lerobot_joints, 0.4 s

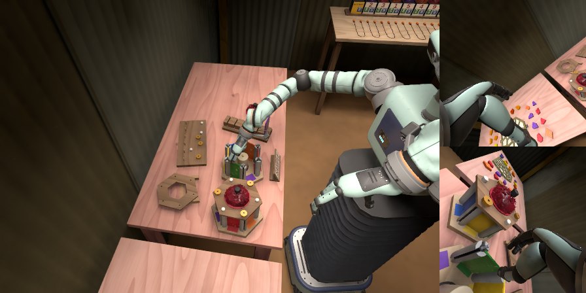R joints 58 50 -63 84 81 -49 4, 573 -172 1037, 19 -11 -98, 62 78 3, 35, tips 13 16 104, 20 64 105, 6 64 105. L joints 119 86 -68 86 141 -123 72, 421 343 1529, 0 0 -100, -100 0 0, 81, tips 13 10 103, 18 -89 104, 3 -90 105. Torso joints 410. Base. Camera 639 583 1987, 0 -66 -76, -100 4 -3
{"right_j1.pos": 58.0, "right_j2.pos": 49.8, "right_j3.pos": -63.1, "right_j4.pos": 83.7, "right_j5.pos": 80.6, "right_j6.pos": -48.9, "right_j7.pos": 4.0, "right_grip.pos": 44, "right_thumb_x.pos": 13.0, "right_thumb_y.pos": 15.8, "right_thumb_z.pos": 104.3, "right_index_x.pos": 20.4, "right_index_y.pos": 63.8, "right_index_z.pos": 105.3, "right_middle_x.pos": 5.7, "right_middle_y.pos": 63.8, "right_middle_z.pos": 105.0, "left_j1.pos": 119.2, "left_j2.pos": 85.9, "left_j3.pos": -67.7, "left_j4.pos": 86.1, "left_j5.pos": 141.0, "left_j6.pos": -122.5, "left_j7.pos": 71.8, "left_grip.pos": 100, "left_thumb_x.pos": 12.7, "left_thumb_y.pos": 10.3, "left_thumb_z.pos": 103.3, "left_index_x.pos": 17.8, "left_index_y.pos": -89.0, "left_index_z.pos": 104.3, "left_middle_x.pos": 3.5, "left_middle_y.pos": -89.5, "left_middle_z.pos": 105.2, "t1.pos": 410.0, "forward.pos": 0.0, "left.pos": 0.0, "turn_left.pos": 0.0}

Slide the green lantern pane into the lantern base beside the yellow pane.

{"right_j1.pos": 59.7, "right_j2.pos": 48.6, "right_j3.pos": -60.6, "right_j4.pos": 78.0, "right_j5.pos": 108.9, "right_j6.pos": -58.8, "right_j7.pos": -20.0, "right_grip.pos": 49, "right_thumb_x.pos": 13.1, "right_thumb_y.pos": 13.3, "right_thumb_z.pos": 104.2, "right_index_x.pos": 20.3, "right_index_y.pos": 65.9, "right_index_z.pos": 105.2, "right_middle_x.pos": 5.6, "right_middle_y.pos": 66.0, "right_middle_z.pos": 104.9, "left_j1.pos": 119.2, "left_j2.pos": 86.0, "left_j3.pos": -67.7, "left_j4.pos": 86.2, "left_j5.pos": 141.0, "left_j6.pos": -122.5, "left_j7.pos": 71.8, "left_grip.pos": 100, "left_thumb_x.pos": 12.7, "left_thumb_y.pos": 10.3, "left_thumb_z.pos": 103.3, "left_index_x.pos": 17.8, "left_index_y.pos": -89.0, "left_index_z.pos": 104.3, "left_middle_x.pos": 3.5, "left_middle_y.pos": -89.5, "left_middle_z.pos": 105.2, "t1.pos": 410.1, "forward.pos": 0.1, "left.pos": -0.1, "turn_left.pos": 0.0}
